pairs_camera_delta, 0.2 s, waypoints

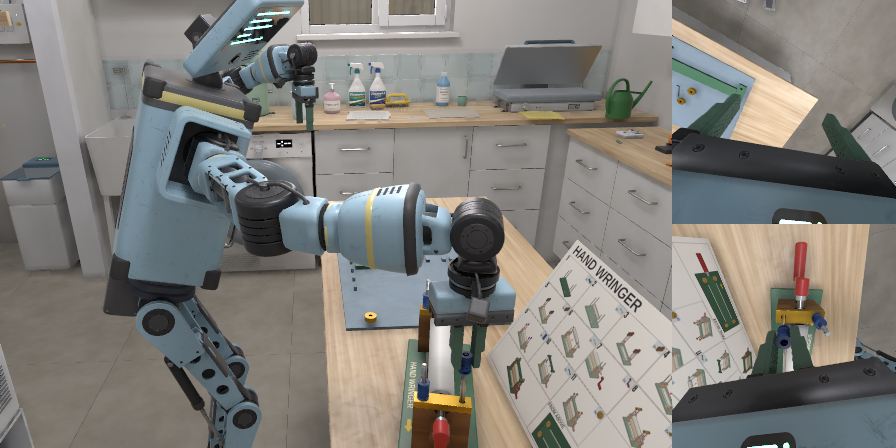R 192 199 794, 2 93 38, -100 5 -7, 18. L -100 -321 1705, 1 92 39, -32 -36 88, 110. Base. Camera 689, -1 -92 -38

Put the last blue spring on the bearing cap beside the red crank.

R: position x=+1 y=+5 z=+2 rotation rx=+0.0 ry=+0.0 rz=-0.1 grip=-18 | L: position x=+0 y=+0 z=+0 | base forward=+0 left=+0 turn_left=+0.0
